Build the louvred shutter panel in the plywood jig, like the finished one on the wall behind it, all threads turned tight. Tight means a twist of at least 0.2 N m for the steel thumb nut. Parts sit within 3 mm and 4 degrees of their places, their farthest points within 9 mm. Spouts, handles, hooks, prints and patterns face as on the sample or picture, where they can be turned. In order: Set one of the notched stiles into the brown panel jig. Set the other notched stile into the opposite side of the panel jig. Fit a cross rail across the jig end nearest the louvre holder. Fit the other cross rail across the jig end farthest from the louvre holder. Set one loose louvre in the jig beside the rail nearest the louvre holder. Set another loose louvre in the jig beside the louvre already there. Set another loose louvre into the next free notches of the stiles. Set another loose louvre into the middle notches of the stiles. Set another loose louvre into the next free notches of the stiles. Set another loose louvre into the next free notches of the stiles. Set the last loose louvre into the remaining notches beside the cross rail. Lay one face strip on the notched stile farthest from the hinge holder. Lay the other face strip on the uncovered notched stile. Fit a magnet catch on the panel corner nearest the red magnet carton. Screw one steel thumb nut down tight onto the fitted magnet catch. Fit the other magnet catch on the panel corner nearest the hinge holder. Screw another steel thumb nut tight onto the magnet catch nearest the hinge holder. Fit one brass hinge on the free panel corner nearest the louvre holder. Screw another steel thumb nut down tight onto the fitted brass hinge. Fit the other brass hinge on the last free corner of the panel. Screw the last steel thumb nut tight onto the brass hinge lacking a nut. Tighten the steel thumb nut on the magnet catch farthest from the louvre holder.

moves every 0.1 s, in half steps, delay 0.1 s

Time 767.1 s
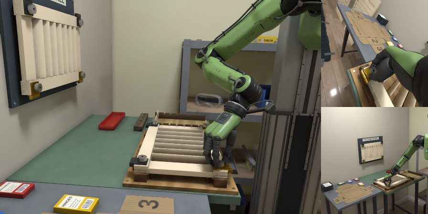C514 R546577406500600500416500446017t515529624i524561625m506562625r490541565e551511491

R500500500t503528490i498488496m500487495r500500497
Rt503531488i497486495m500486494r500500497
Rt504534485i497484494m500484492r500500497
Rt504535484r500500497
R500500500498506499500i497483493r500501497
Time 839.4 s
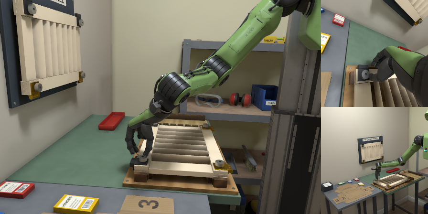C514 R490576418504600500419503559029t517528624i524572626m506571625r490541566e551520463

R509488492508500496500t512464498
R509482490505500497500t510466498
R504482499505502497500t499498499
R498492506503502499500t489522502
R497498510t488526501
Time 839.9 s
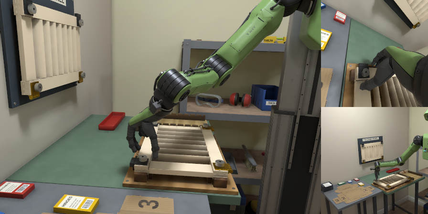C514 R492574416508599506419503558062t528495623i524572626m506571625r490541566e550519461

R498500506t492520500
Rt496510499
R501500496
R501500496500496500500t499502500i500499500m500499500
R500498494499488502500t500503499i500496499m500497499r500500499
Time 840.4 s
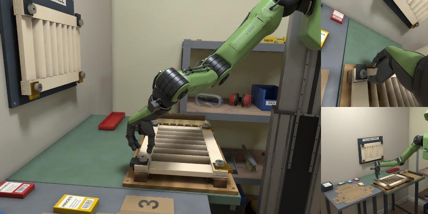C514 R491573418509599506420503559035t515522624i524572626m506571625r490541566e550519461

R501498490497480503500t500499500i500499499m500499500r500499500
R500496485497470503500t500501500
R502494480499464504500i500501500
R505494478499462504500t500501500
R506494481499464504500
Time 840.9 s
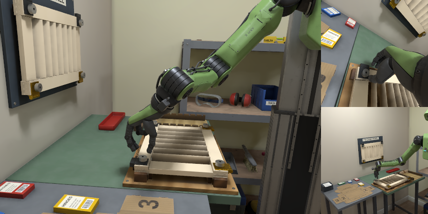C514 R491572415505600506409502540032t515523624i524570625m506570625r490540566e551520466

R505498485503464503500r500501500
R504502489508464501500
R502506492513464500500
R501506492513466500500
R500508494513466500500
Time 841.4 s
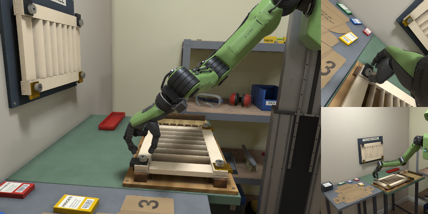C514 R492572411500599513400499507031t515524624i524570625m506570625r490541566e551521470

R501512496510470501500
R503518499506480500500
R503520499500488500500
R501516498
R500510500
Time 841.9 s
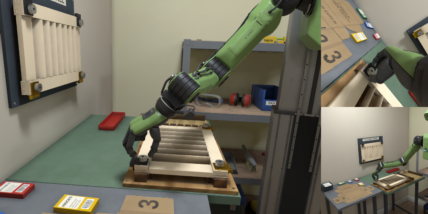C514 R492576411496598519401500484031t515524624i524570625m506570625r490541566e552522472

hold
hold
R500502500498504499500t500501500i500499500m500498500
R500504500496508499500t500504500i500496500m500495500
Rm500495500
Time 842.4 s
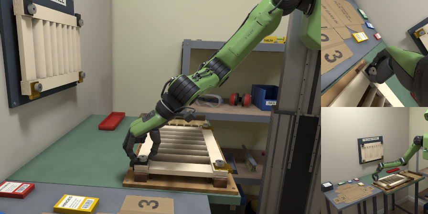C514 R492577411497598518401499484031t515524624i524569625m506570625r490541566e553522472

R502502501498502499500t500504500i500496500m500495500
Rt500499500i500496500m500495500
R500502500i500496500m500495500
Ri500496500m500495500
Ri500496500m500500499
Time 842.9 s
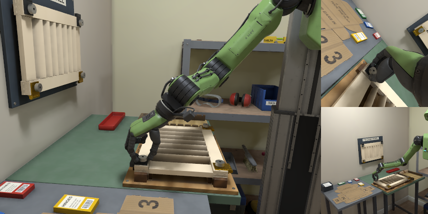C514 R492577411497599516401499487023t515526624i524564625m506562626r490541566e553522472

Ri500495500m500501499
Ri500495500
Rt500506499i499497499m500497499
Rt502520495i498491497m499490497r500500497
Rt503532488i497485493m499485493
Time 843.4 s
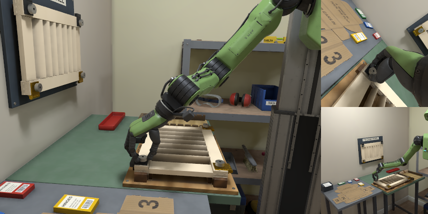C514 R491577410497599516401499487020t515526624i524561626m506561625r490541566e553522472

Rt504535485i497483492m499484492r500500497
R502502501500502500500i497481493m500483492r500500497
R500502500498506499500i497481493r500500497
R499502502494516500500t506533486m499483492r500500497
R502504501488524498500r500500497
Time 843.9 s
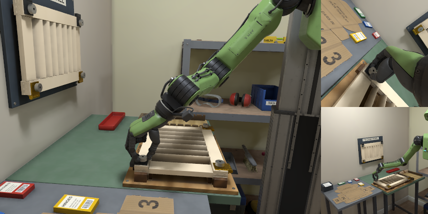C514 R491577411498599515400499490016t513529624i524560625m509560625r490541561e553522472

R502504501488528498500
R501504503488528498500t508534486i497482493r500501497
R501506503485528500500
R501506504485528500500t511534486i497483493m498482491
R501504504489522501500t513534486i497484493r500501499
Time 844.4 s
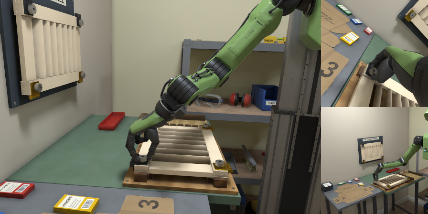C514 R491577411500600503401499515015t509530623i524558625m508561625r490542557e553522471

R501504503492516499500
R502506501496510501500t515534485m496480490r500501499
hold
Rt516534485
hold
R503504499498504499500t517534485m494479489
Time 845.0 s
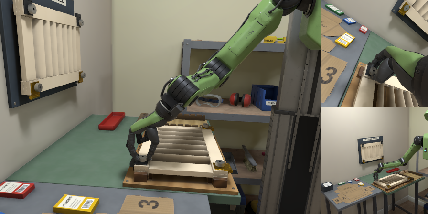C514 R491577411499600498403500524015t509530623i525558625m510561625r490543556e553522471

R502504501494512500500t518534485
R502504501489520501500
R502504501487524500500t519535484m494478488
R502506501487526500500
R501506503490528499500
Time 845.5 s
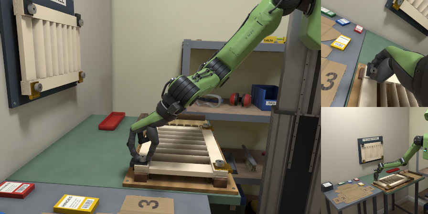C514 R491577411497600491407501537015t518529624i525557625m508562625r490543555e553522471

R504504506492526498500t506533485i496487494m498479489
R513502504496516499500t492513494i497488495m500483493
R515500500498506499500t491513494
R516500497t491513494i498486494
Rt491514493i497484494m495484494
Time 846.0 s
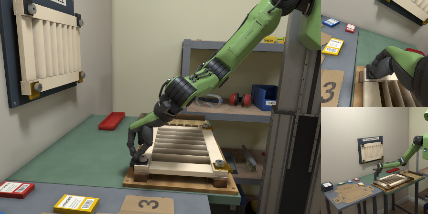C514 R490578412496599487414503550000t529550617i523554624m509555623r490543555e553522469

R504498499500500500500t491514493
Rt491515492i497483493
Rt492516491i498482492m496484492
Rt492517491
R503498499500500500500m497485492
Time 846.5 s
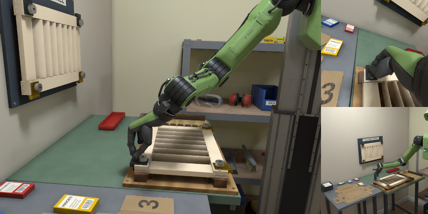C514 R489578412496599487414503550000t528550618i521554625m506551623r490543555e552522469

hold
Rm500488493
Rt494515490i500484493
R503498499500500500500
Ri497483493
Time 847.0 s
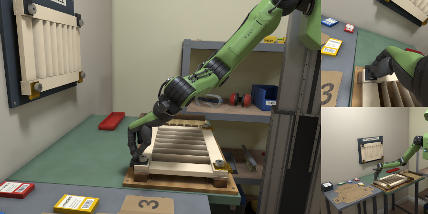C514 R489578413496599488414502551000t531550618i525552625m506547622r490543555e552522469

Rt489518489i492488495m499489494
Rt488518488i491490496
Ri492489495
Rt494512490
hold
Rt497510492i500489496m499492495
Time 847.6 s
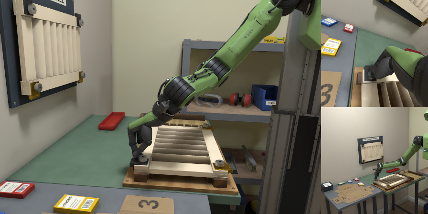C514 R489578413495599488414502551000t527551615i517549624m505544621r490543555e552522469

Rt497501497i501496499m499500498r500499502
Rt495481504i503512504m500513502r500499505
Rt494472505i504525505m500525504r500496507
Rt494471505i504526504r500497507
Rt492472507i502520502m501515502r500499506
Rt490476507i502506498
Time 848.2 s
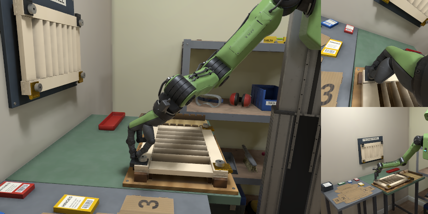C514 R489577412495599488414502551014t524538615i520570629m505566625r490539563e552522469

Rt489476508i502502498
Rt488477508i502499498
Rt488478507i501498499
Rt488478506
Rt487475506i500498499
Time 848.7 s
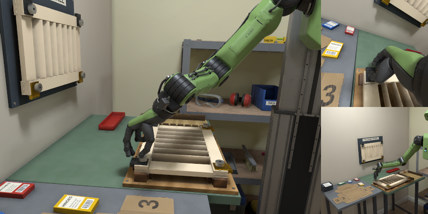C514 R488575411494599487414502551023t518534619i523574627m506571625r490540566e552521468

hold
hold
R507522511t488472503
Rt488470503i501499499
R515522507t488468503
R520520502504500495500t488466502
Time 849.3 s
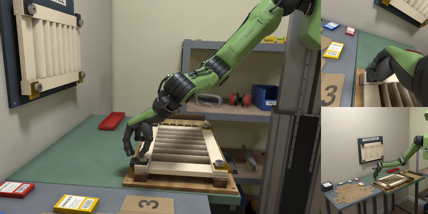C514 R488575411494599486414502551021t516536622i523572626m506571625r490540566e552521468

R514518502t489465502
R505514504506498496500t490463501
R500510506508498496500t492461501
R500506506t493461500
R501504504505500497500t494463499
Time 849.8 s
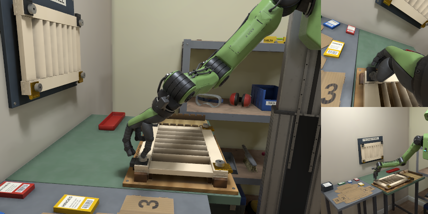C514 R489574410497599489414503550027t512529624i524571625m506571625r490540566e551521466

R491490501504500499500t505508500
R491482501505500497500t508523501
R496478501508500496500t507524500
R498480499t504513499
R499486497505500497500
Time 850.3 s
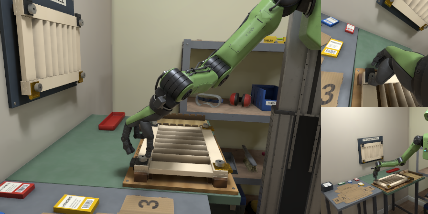C514 R488573411500600495414503550039t513517625i524571625m506571625r490540566e550520464

R500492500
R500496500
hold
hold
Ri500501500
Rt515505501i501511501m500505501r500500501
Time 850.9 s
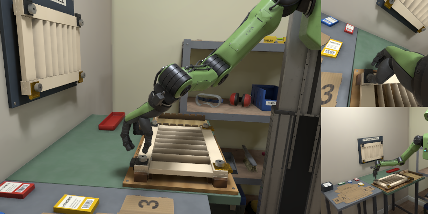C514 R488570411501600497414503551034t515522624i524571625m506571625r490540566e550519463

Rt540526493i502535497m500523504r500499515
Rt550546477i503559482m500556495r497525547
Rt535560461i502555474m499570479r493577547
Rt501560455i500534477m498553474r493598517
Rt486541469i500515486r496579483
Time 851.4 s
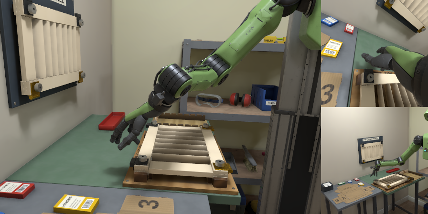C514 R488571411501600497414503551046t571575596i527634607m506638616r485588622e550519463

Rt491517486i500504496m499504496r499527486
Rt496502500i501497504m500491508r500505495
Rt497491511i502489510m500444523r501473515
Rt489485517i502477517m501401497r505423508
Rt480480516i502476516m501407455r507403469
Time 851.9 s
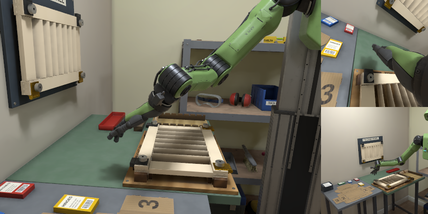C514 R488571411501600497414503551011t556598582i528634607m505614625r484622614e550519463

Rt479484509m498448442r506431444
Rt485493502r502477449
Rt494496500i499494503m501499489
Rt499497502m500501494r500502493
Rm500501495r500501497
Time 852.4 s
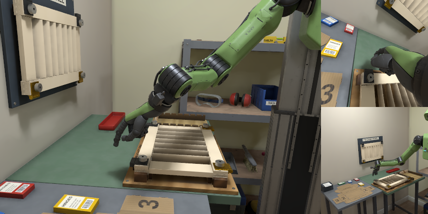C514 R488571411501600497414503551000t533580593i529611621m505539568r490537561e550519463

R500492500t500498501e499492502
R500476500e499476502
R500460500e499462502
R502450501e499456502
R502446501e497454501
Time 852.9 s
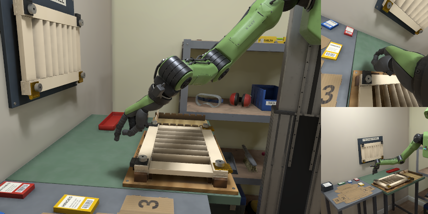C514 R488564411501600497414502551000t533578595i529610622m505540564r490538558e550515463

R499450502e499454502
R500454500e499456502
R500456500e500456500
R500456500e500456500
R500462500e502458501
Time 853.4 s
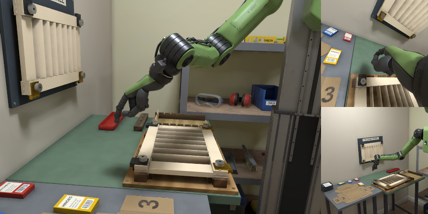C514 R488551411501600497414502551000t533578595i529610622m505540564r490538558e549502463

R502474501e502468501
hold
hold
hold
hold
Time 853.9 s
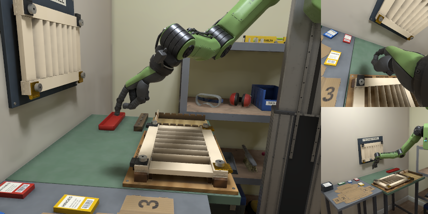C514 R488547411501600497414503551000t533578595i529610622m505540564r490538558e550495463

hold
B501500498
B504500488
B509500472
R497502501 B514499455
B518499442
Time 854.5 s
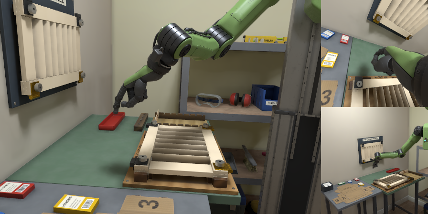C514 R485546415501600497416502554000t533578595i529610622m505540564r490538558e549495465

R497502501 B521499435
B522499435
B521499437
B518499445
B513499458
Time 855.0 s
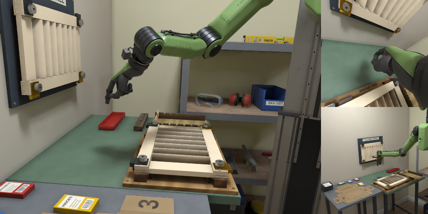C514 R471547446500600497431502572000t533578595i529610622m505540564r490538558e545495480

R502498501 B508500475
hold
R503496497
hold
hold
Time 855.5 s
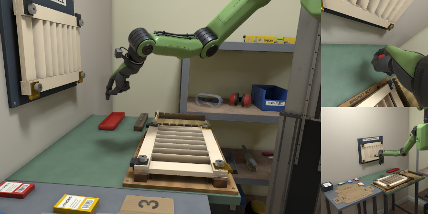C514 R468547458500600497437503578000t533578595i529610622m505540564r490538558e545495485

hold
hold
hold
hold
R518506489501492498500
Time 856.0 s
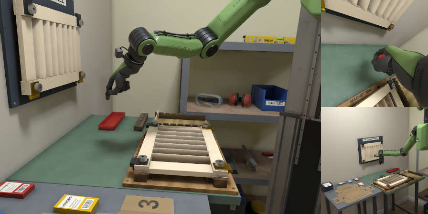C514 R469547457500600497437503577000t533578595i529610622m505540564r490538558e545495485

R535516477501482496500
R553524467501472492500
R563528459501466492500
R570530459499466491500
R570530459499466491500
